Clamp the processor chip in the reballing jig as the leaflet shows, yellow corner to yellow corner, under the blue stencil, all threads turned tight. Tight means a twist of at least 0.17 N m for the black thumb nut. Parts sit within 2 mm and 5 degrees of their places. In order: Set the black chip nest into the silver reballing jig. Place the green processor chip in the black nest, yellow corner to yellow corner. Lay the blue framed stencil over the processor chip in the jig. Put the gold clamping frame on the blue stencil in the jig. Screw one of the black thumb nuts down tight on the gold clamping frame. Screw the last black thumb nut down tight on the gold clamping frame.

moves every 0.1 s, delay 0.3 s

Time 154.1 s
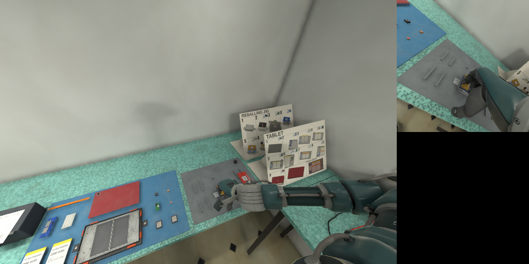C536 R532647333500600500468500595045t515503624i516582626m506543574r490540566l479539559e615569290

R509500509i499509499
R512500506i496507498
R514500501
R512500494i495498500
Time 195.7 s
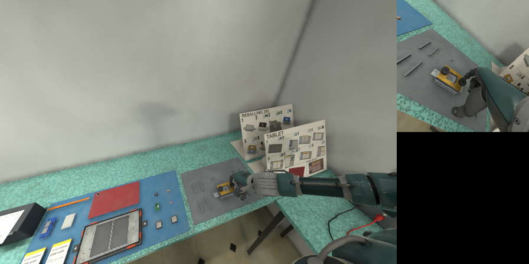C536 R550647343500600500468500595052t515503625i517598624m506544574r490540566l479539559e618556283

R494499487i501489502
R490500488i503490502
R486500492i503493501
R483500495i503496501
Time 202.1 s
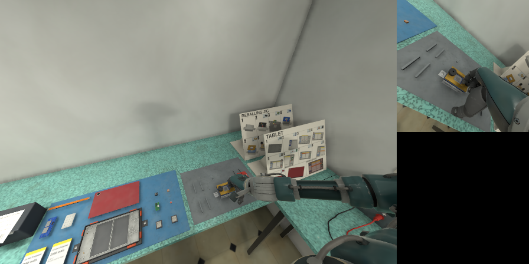C536 R545648340500600499468500595045t515503625i517583626m506544574r490540566l479539559e618558285

R514500501i497502499
R511500494i497497500
R506499491i498495500
R502499489i499493501
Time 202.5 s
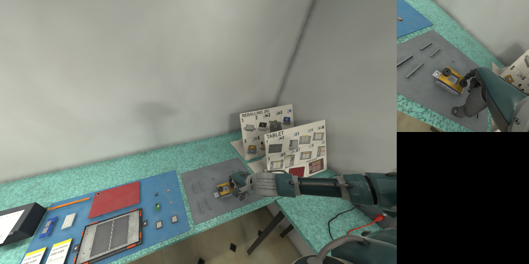C536 R549647343500600500468500595052t515503625i516598625m506544574r490540566l479539559e618557284

R499499488i501492501
R495499487i502491502
R490499489i503490502
R486499492i504491501
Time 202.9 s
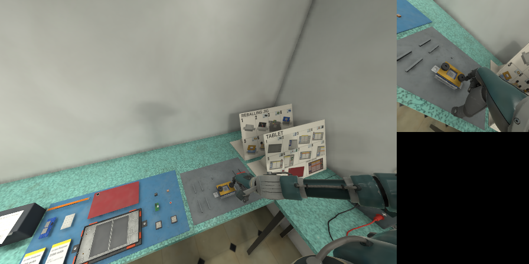C536 R552647340500600500469500595052t515503625i511598624m506544574r490540566l479539559e618554282

R482500496i504494501
R483501502i504500500
R490500507i502503500
R497500510i501506500
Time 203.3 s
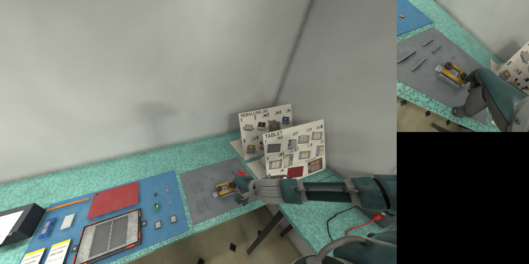C536 R548647337500600500469500595046t515503625i514585625m506544574r490540566l479539559e618554282

R501500510i500507500
R505500510i499509499
R509500509i499509499
R513500506i498509499
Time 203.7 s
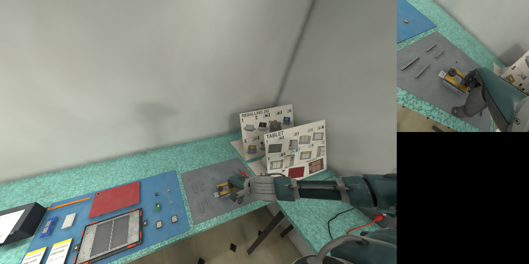C536 R546647340500600500468500595045t515503625i518583626m506544574r490540566l479539559e618558285

R515500502i496504499
R513500496
R509499490i496495501
R507499485i497493501
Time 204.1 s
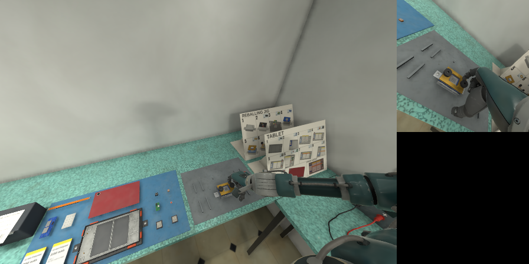C536 R549647343500600500468500595052t515503625i519597625m506544574r490540566l479539559e618557284

R506500483i498491502
R503500487i500490501
Ri501495501
Ri502500500
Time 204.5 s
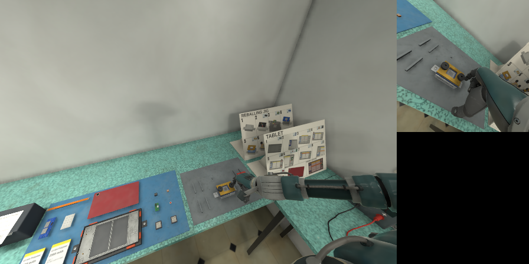C536 R553647339500600500469500595051t515503625i513595625m506544574r490540566l479539559e618553281

hold
hold
hold
R499497500501495500500t500505500i500495500
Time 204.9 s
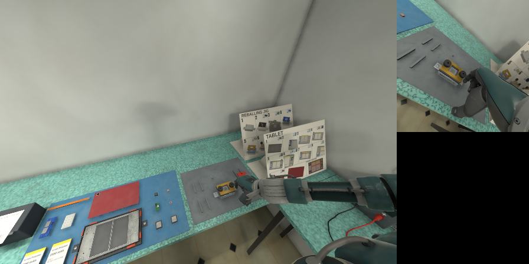C536 R553648338500600500468500595048t515503625i514589626m506544574r490540566l479539559e619551280

R498495501502489501500t500510500i500490500
R497495502501484501500t500511500i500489500
R497496502500482500500t500510500i500489500
R497496502500481500500t500509500
R497496502500481501500t500508500i500494500
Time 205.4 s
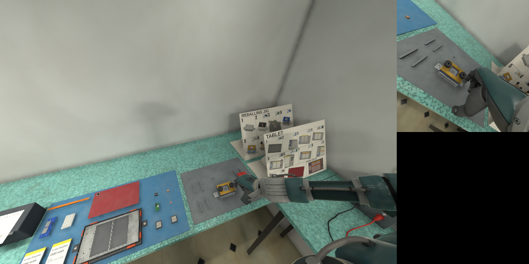C536 R553647338500600501461499592041t515508625i515585626m506544574r490540566l479539559e619550280

R498497502500481501500t500499500
R498497502500483500500t500499500i500498500e493487512
R498498502501486500500t500501500i500498500
R498499501501489500500t501507499i501494499m500500499r500500499
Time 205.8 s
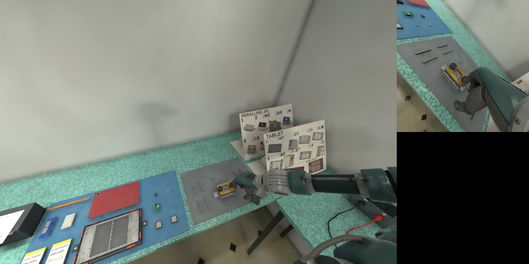C536 R552645339499600500438499578024t515520625i515574626m506543574r490540566l479539559e618546281

R497500500500490500500t500504500i500498500m501500500r500501500e494493510
R497500499500491500500m500500501e499504503
R496500499500490501500m500500501
R495499500500490501500
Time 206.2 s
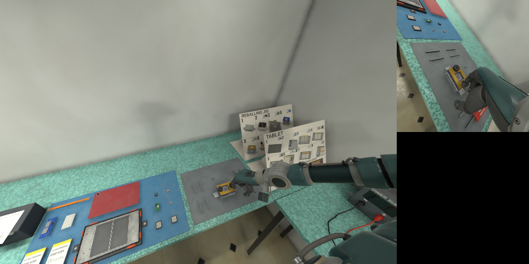C536 R552645341499600501422499563020t515521625i515571625m506543574r490540566l479539559e615541286

R495499501500490501500
R496500501500490500500
R496500500501490500500
R497499500501490500500
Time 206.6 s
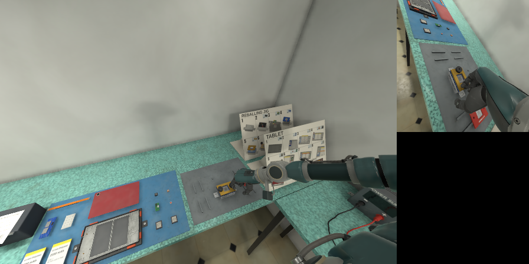C536 R551644342499600501414499552019t515523625i515570626m506543575r490541566l479539559e616545285

R497499502500485500500
R495499506500468500500
R492499510501453501500
R492499511501446501500
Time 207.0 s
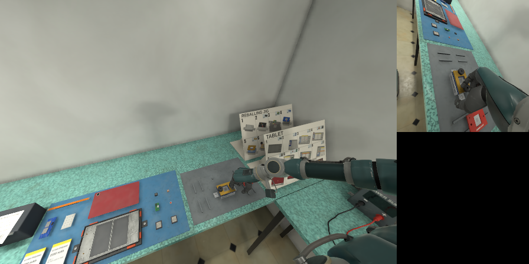C536 R550644342499600501408498539019t515523625i515570626m506543575r490541566l479539559e617550285

R493500511500445500500
R493499511500446499500
R493499510501446499500
R495500507501445499500
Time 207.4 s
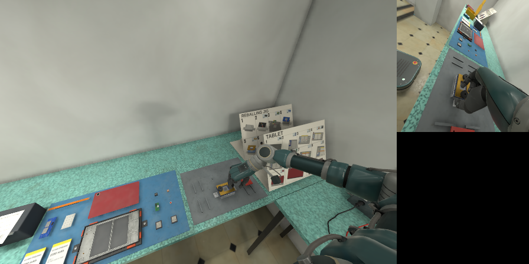C536 R548644346498600500402498480019t515523625i515570626m506543575r490541566l479539559e614572290

R498501504500449499500e466507533
R500502501500461498500e479493525
R501504500500475498500e489490515
R500506498500489499500
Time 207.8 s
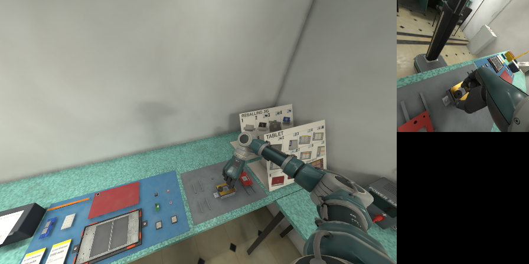C537 R545645349498600499446498416019t515523625i515570626m506543575r490541566l479539559e597591304

R500506498
R500505498
R500503499
hold
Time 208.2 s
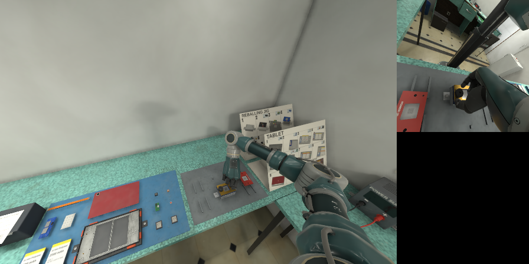C537 R546646350499600498483498401019t515523625i515570626m506543575r490541566l479539559e591588311

hold
hold
R499500498
R498501497
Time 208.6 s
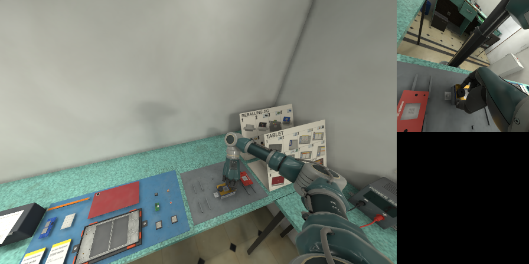C536 R546648350500600498483498402019t515523625i515570626m506543575r490541566l479539559e591589311

R497501497501499500500
R498501498
R499501498500500500500
R500502498
R500499499
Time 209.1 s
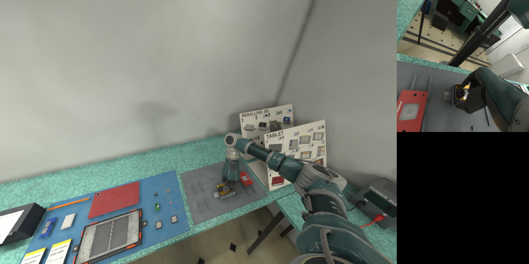C536 R545648350500600499484499401019t515523625i515570626m506543575r490541566l479539559e591589311

Rt500501499
Ri500501500
R499499498
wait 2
R500499498500492500500t500503501i500494500e498494505
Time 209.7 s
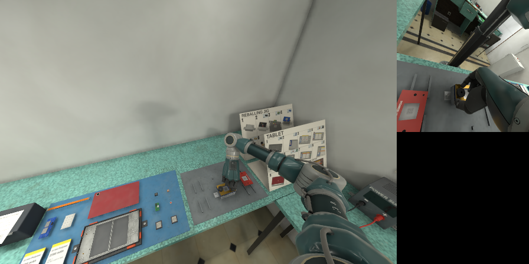C537 R545648350500600498483498401019t515523624i515571626m506543575r490541566l479539559e591589311

R500498498500484500500e495488510
R499498499500481500500t500504501i500494500
R499499499500482500500t500506500i500494500e494491508
R500499499500487500500t500506500i500494500
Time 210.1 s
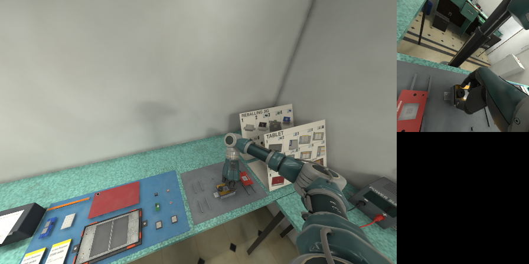C536 R545648349500600498488498401018t515524624i515570626m506543575r490541566l479539559e590588312

R500499499500493500500t500503499i500497499e498493504
R500500498500497500500t501515495i503484494m500500498r500500498l500500499
Rt503529488i506472487m500500497r500500497l500500497
Rt504538483i507464482m500500497r500500497
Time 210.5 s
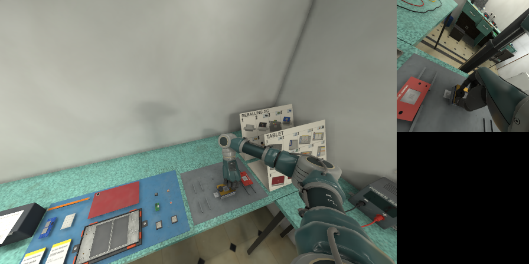C536 R545648350500600499512499401011t515528625i515565626m506543575r490541566l479539559e588584315

R499498499500502500500m500500497r500500497l501500497
R499498499500512500500m500500497r500500497
R499499499500522500500m500500497r500500497l501501498
R499499498500527500500i507465482m500500497r500500497l500501498
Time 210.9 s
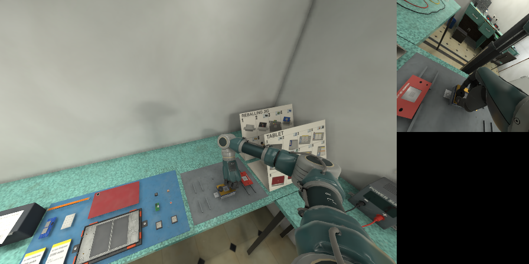C537 R545648349500600498515498401008t515529624i515562625m506544572r490541563l479540557e588583316

R499499498500528500500
R499499498500528500500t507537483m500500497r500501497l500500498
R499499498500528500500
R498499498500528500500i507466482m500500497r500501498l500501498
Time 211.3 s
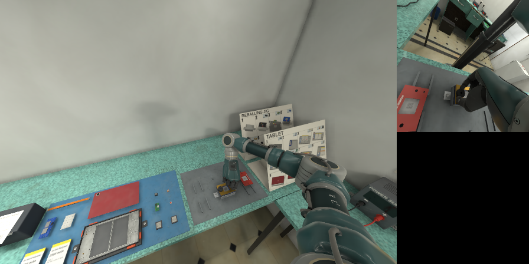C537 R545648349500600498488498401008t514529624i516562625m507544568r490540560l479540554e591583313

R498499498500528500500
R498499498500528500500
R499499498500526500500m500501498r500501499
R499499498501516500500
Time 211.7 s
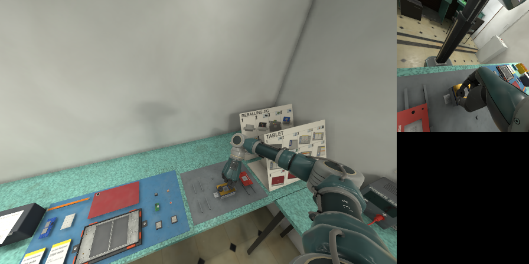C537 R545648349499600498449498414008t513529624i516562625m507544565r490541557l478541552e597582308

R499499499501506500500
R498499499t511537483r499501499
hold
hold
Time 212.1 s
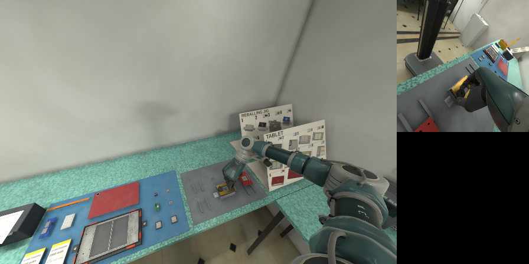C536 R545648350499600499423499436009t511529624i516562625m507545563r490542556l478541551e602579303

hold
R499499498500510500500
R498499498500521500500
R498499498500525500500
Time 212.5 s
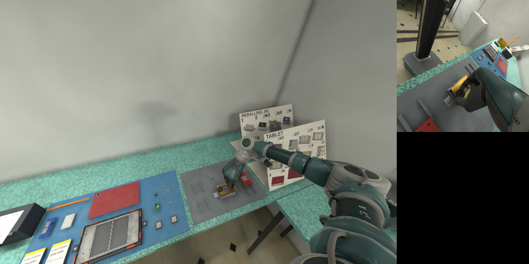C536 R545648350499600499423499436009t513529624i516561625m507545562r489543556l478542551e603579303

R498499499500525500500i506467483
R498499500500525500500
R498499500500524500500
R498499500501516501500t509538482
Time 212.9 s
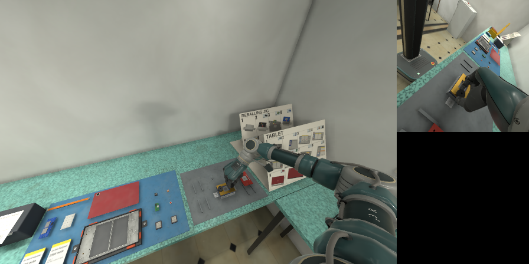C536 R545648349499600499410499456009t516529624i516561625m507545562r489543556l478542551e606576299

hold
hold
R498499501500500500500
hold
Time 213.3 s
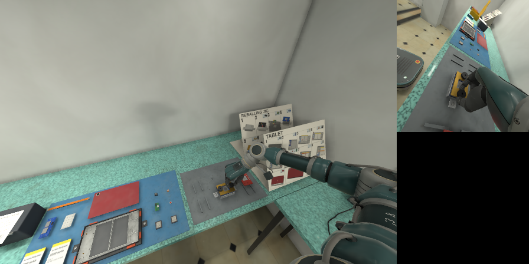C536 R545648350499600499401499485008t513529624i517560625m507545562r489543556l478542551e611572295

Rt512538482
R498499500501502500500
R498499500501514500500
R498499500500524500500
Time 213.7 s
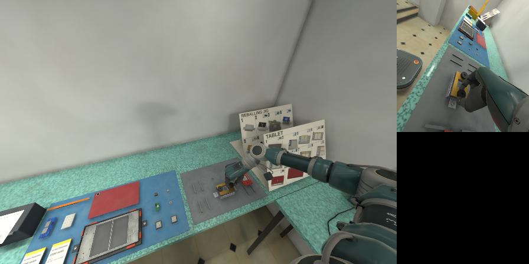C536 R545648350499600499401498486008t513529624i517560625m507545562r489543556l478542551e611572295

R498499500500519500500
hold
hold
hold
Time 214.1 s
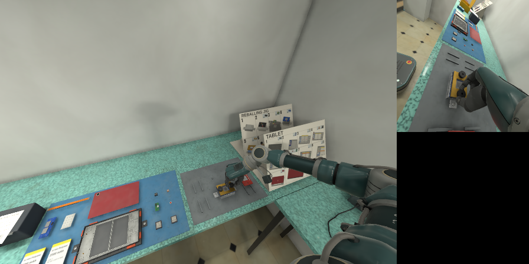C536 R545648350499600500400499504008t514529624i517560625m507545562r489543556l478542551e613569292

Rt507521494i502483494
R498498500t500501500i500499500
Rt500499500i500501500
R499498500t500499500i499502500
R500497500t501500499i500502499
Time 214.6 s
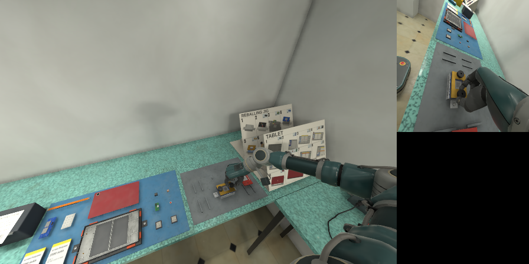C536 R544648350498600500401498510009t514529624i518560625m507545562r489543556l478542551e613568291

R500495499t501500499i500503500
R500486498t501494499i499509500m500499504r500499504l500500502
R499477497499502499500t501488500i498514501m500499506l500499503
R498468493494509500500t501485500i498518500m500500507r500498507l501497504
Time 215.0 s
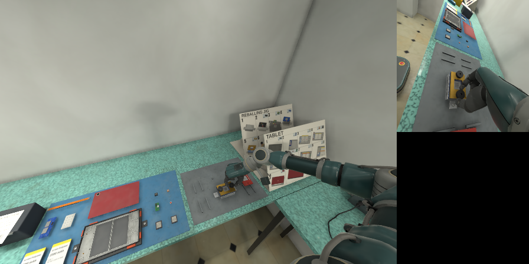C536 R544647350498600500401498511014t513525625i517563625m507545562r489543556l478542551e614568291

R498465489488516502500i499513500m500500506l501498505
R498470487484521504500m500500505r500501503l500500503
R498479487482524505500m500500504r500500502l500501503
R498486487482525507500r500500502l500500502
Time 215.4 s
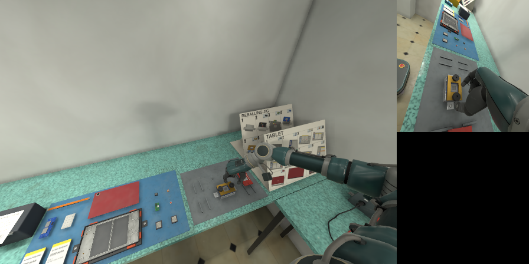C536 R544639349498600497401499516031t514514624i516577626m507544568r490541560l478540554e615563289

R498490487483525509500r500499502
R498493486484525510500t500501500
R499495486485525511500l501500501e505485484
R499497486486524513500
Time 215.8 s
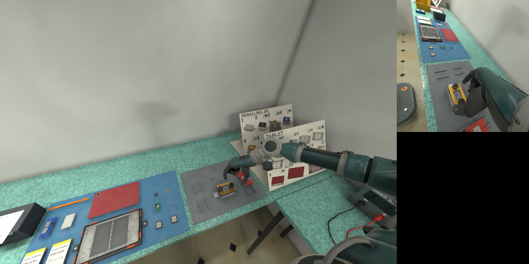C536 R543629343485596475412499548040t515509624i515584625m507544574r490541565l478540559e618556284

R500498488488524514500
R500501490491519511500
R499501494495512508500e503501490
R499501497498506504500e502504494
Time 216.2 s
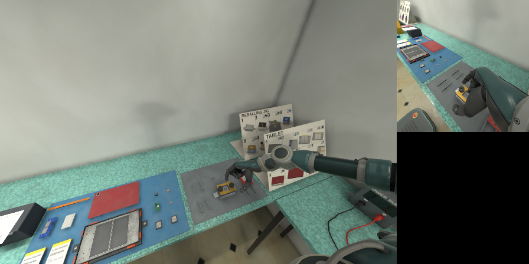C536 R542626337458584465436499576039t515509624i515584625m507544574r490540566l479539560e620549278

R499500499499502501500
hold
hold
hold
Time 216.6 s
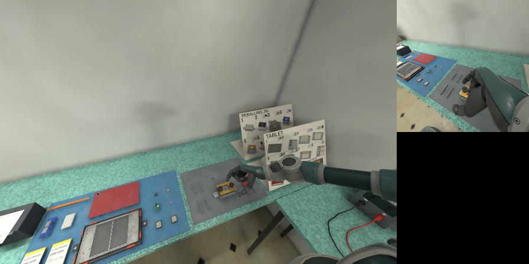C536 R541626335441575469453500588039t515509624i515584625m507544574r490540566l479539560e621548273

hold
hold
hold
hold
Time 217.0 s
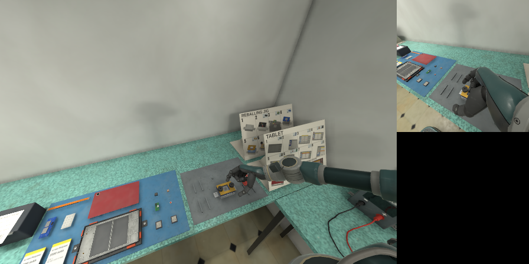C536 R541626335441574468453500588039t515509624i515584625m507544574r490540566l479539560e621548273

hold
hold
hold
hold
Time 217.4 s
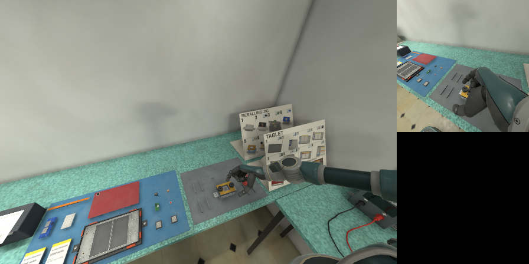C536 R541626335441574468452500588039t515509624i515584625m507544574r490540566l479539560e621548273

hold
hold
hold
hold
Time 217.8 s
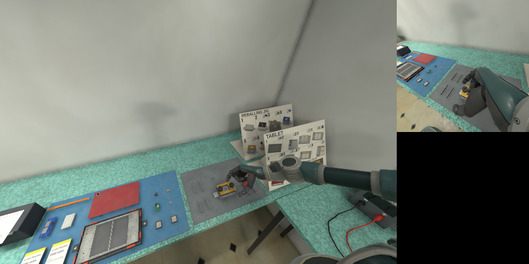C536 R541626335441574468452500588039t515509624i515584625m507544574r490540566l479539560e621548273

done
